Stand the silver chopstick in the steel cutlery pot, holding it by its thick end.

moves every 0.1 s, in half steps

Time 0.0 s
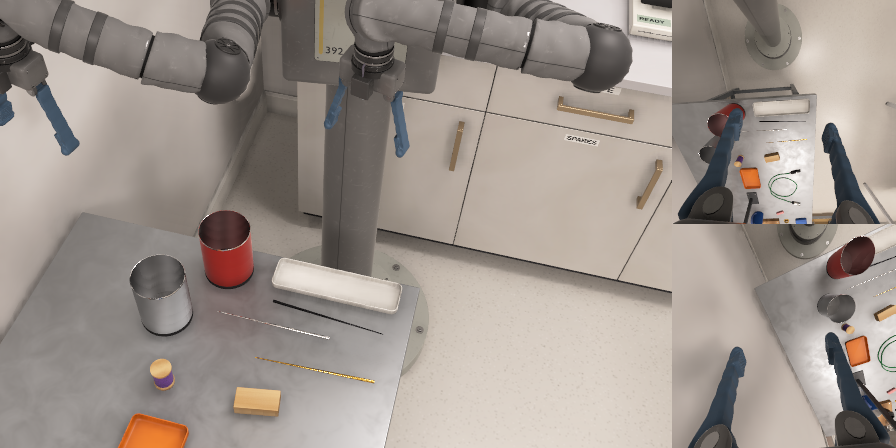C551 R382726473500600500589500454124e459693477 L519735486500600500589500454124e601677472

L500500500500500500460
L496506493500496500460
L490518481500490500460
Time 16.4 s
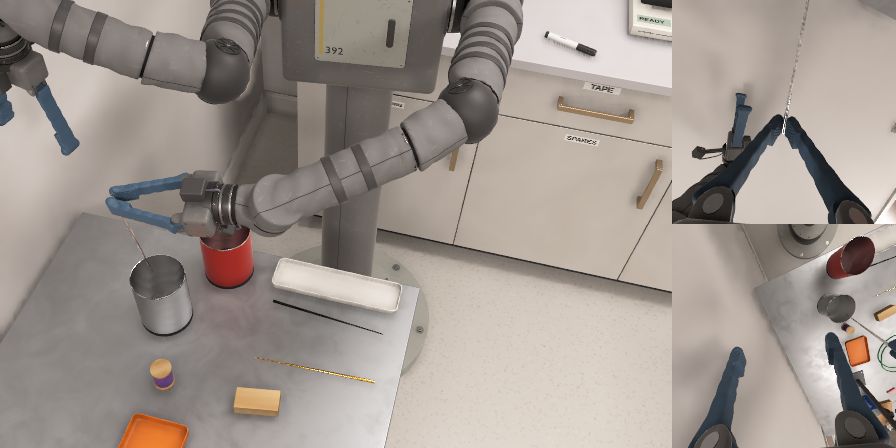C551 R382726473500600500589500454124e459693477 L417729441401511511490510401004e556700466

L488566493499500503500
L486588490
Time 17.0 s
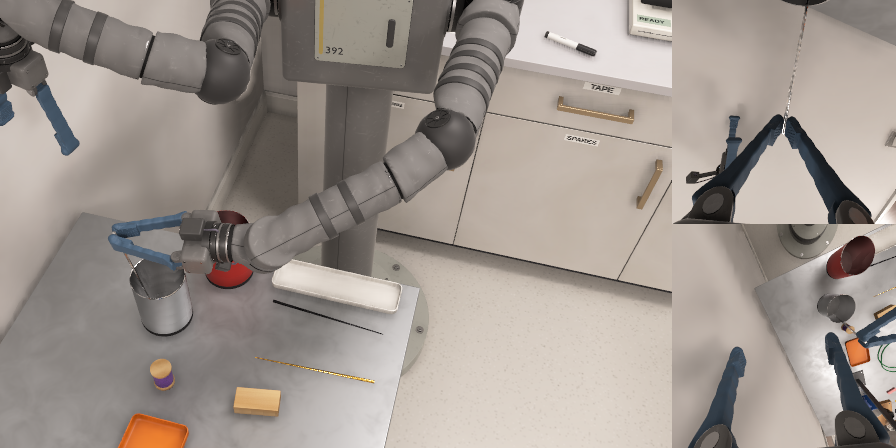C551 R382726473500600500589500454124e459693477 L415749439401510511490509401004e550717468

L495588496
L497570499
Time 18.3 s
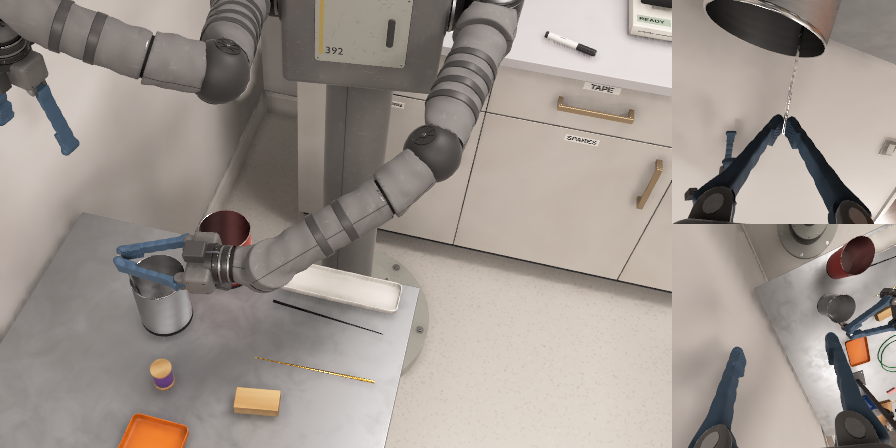C551 R382726473500600500589500454124e459693477 L414764439401510510491508401007e546727470

hold
hold
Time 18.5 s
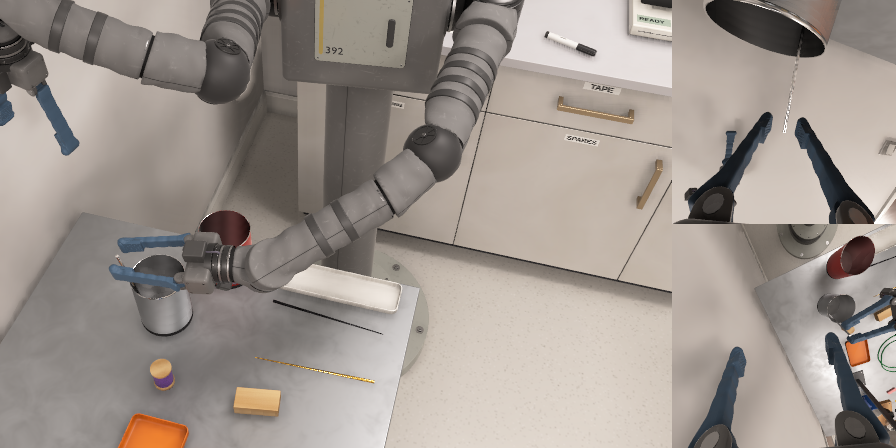C551 R382726473500600500589500454124e459693477 L414764439401510510491508401037e546727470

L503500501
L518496498
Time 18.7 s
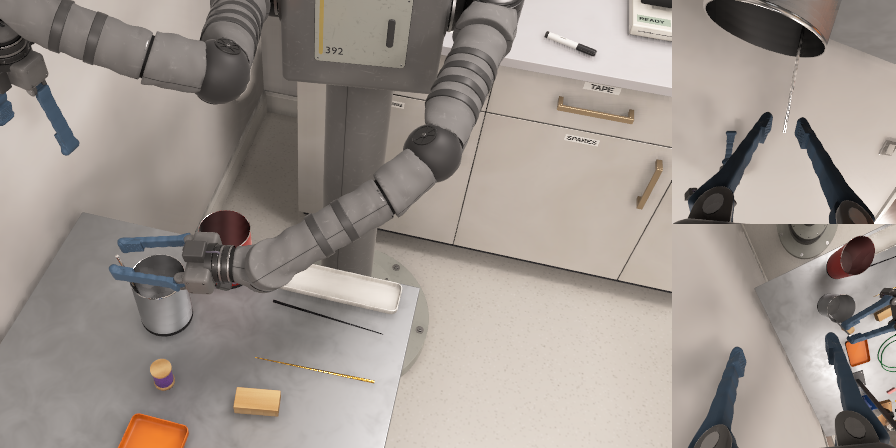C551 R382726473500600500589500454124e459693477 L414764439401510510491508401037e546727470

L538492496
L570482490
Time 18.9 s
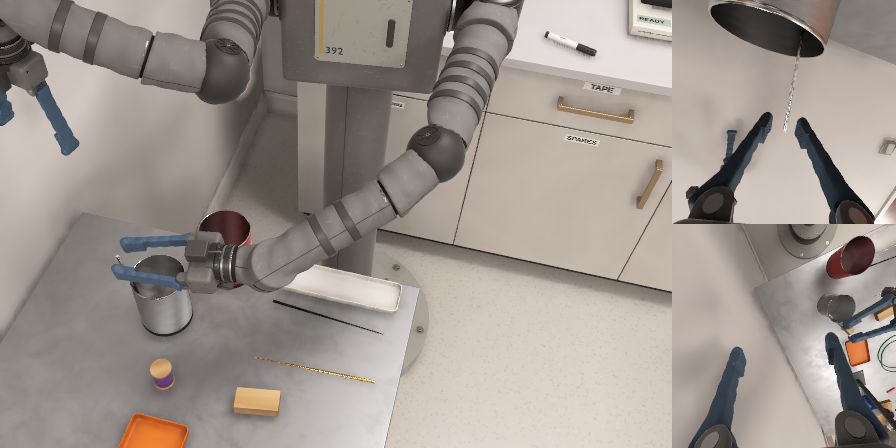C551 R382726473500600500589500454124e459693477 L415764439401510510491508401037e549727469

L595470488
L608458489
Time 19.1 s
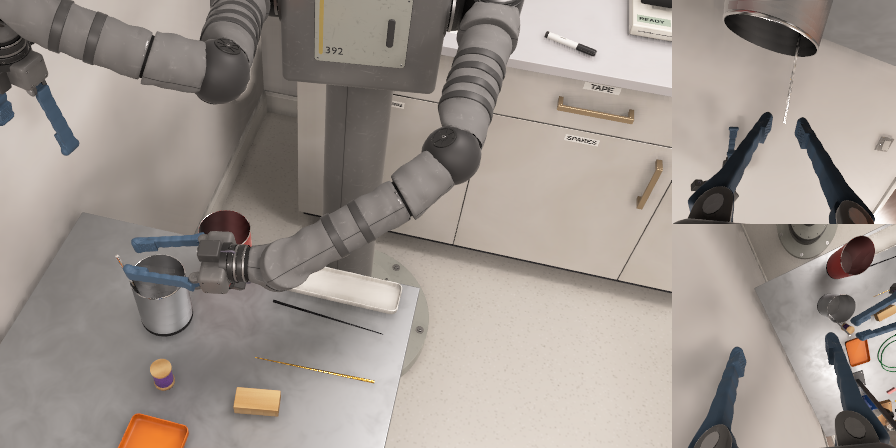C551 R382726473500600500589500454124e459693477 L422762437401510510491508401037e556725467

L609450491
L595450492
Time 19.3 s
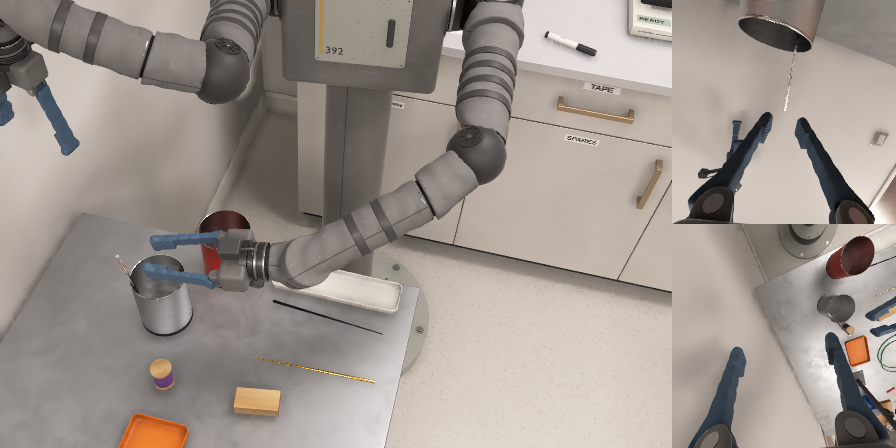C551 R382726473500600500589500454124e459693477 L431758437401510509491508401037e565721464

L579456493
L553470496
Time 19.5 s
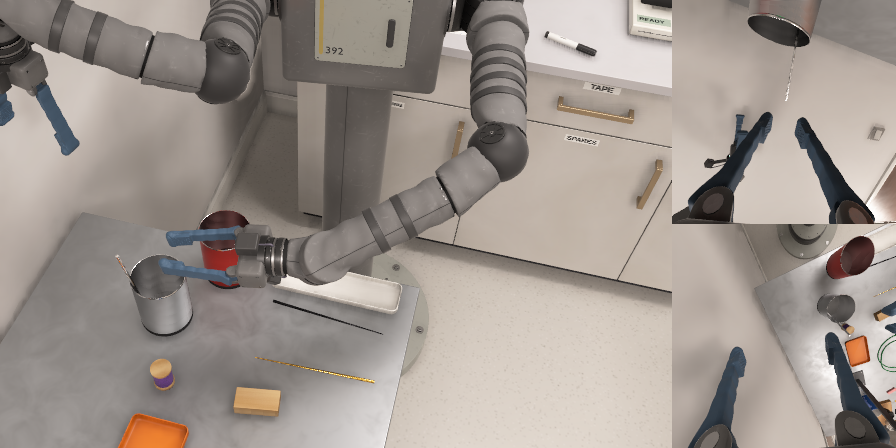C551 R382726473500600500589500454124e459693477 L438754436401510509491508401037e573718463

hold
hold
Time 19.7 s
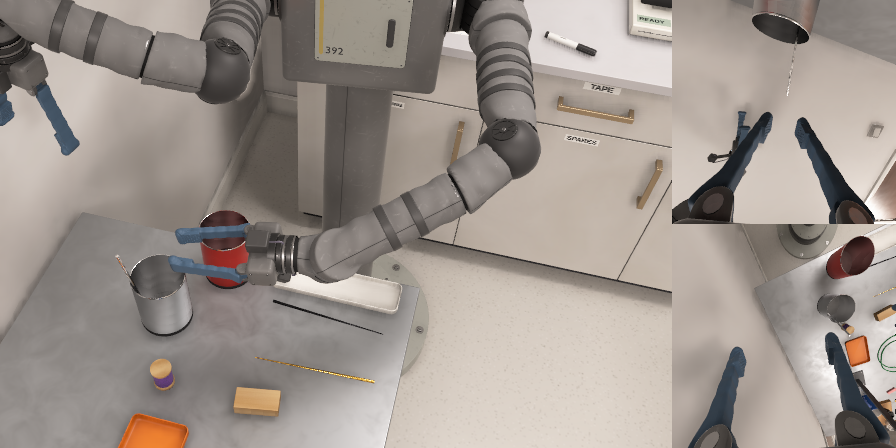C551 R382726473500600500589500454124e459693477 L440753436401510510491508401037e576716463

hold
hold
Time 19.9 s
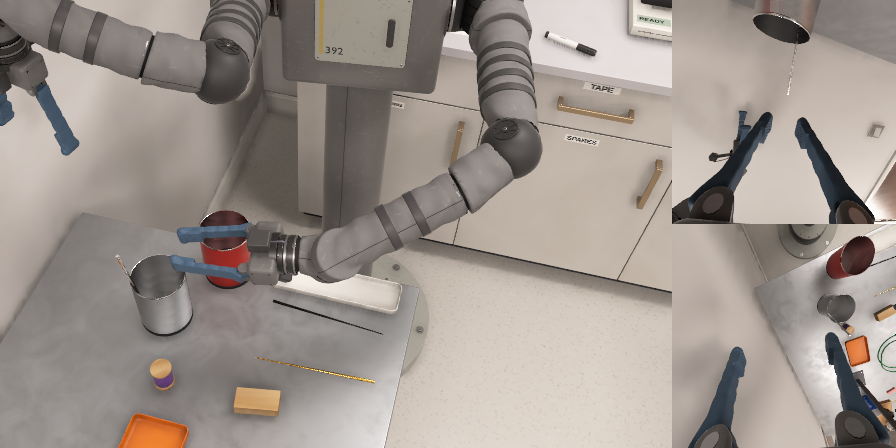C551 R382726473500600500589500454124e459693477 L441752436401510510491508401037e576716463

hold
hold
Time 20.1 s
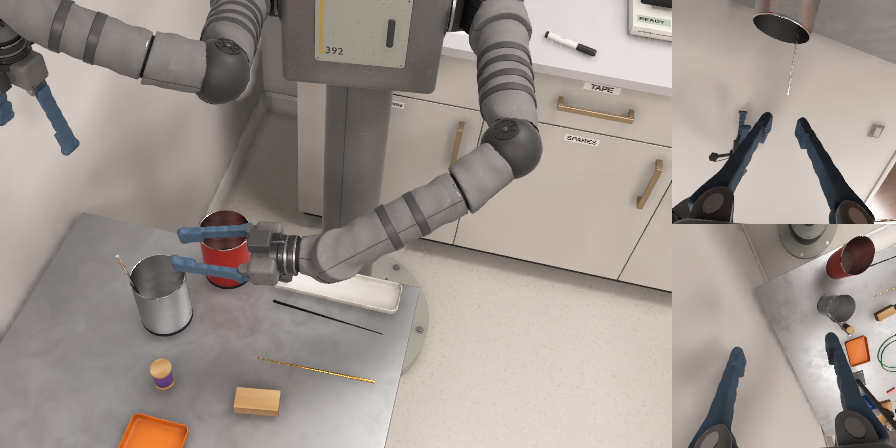C551 R382726473500600500589500454124e459693477 L441752436401510510491508401037e576716463

hold
hold
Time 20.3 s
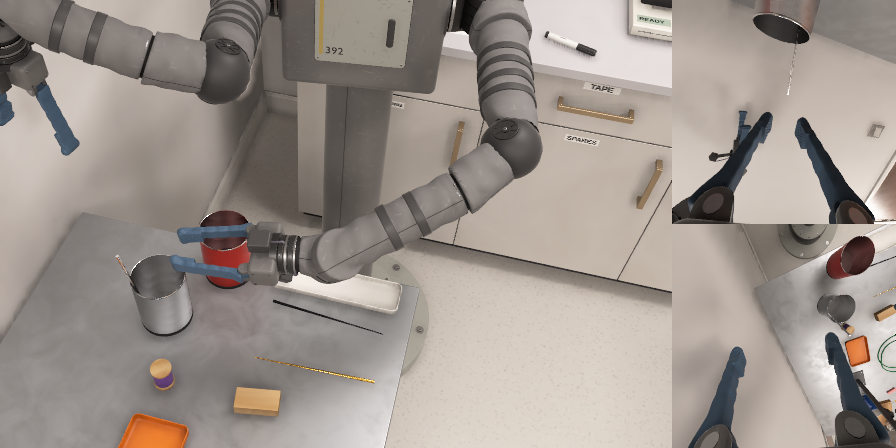C551 R382726473500600500589500454124e459693477 L441752436401510510491508401037e576716463

hold
hold
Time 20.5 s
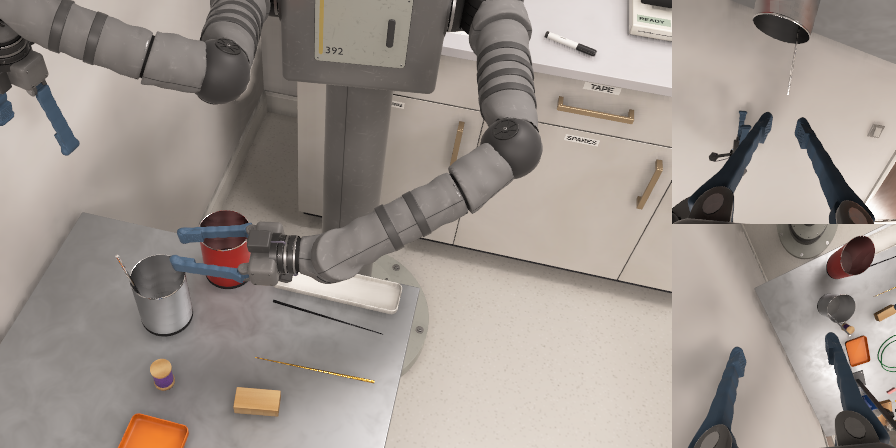C551 R382726473500600500589500454124e459693477 L441752436401510510491508401037e576716463

done
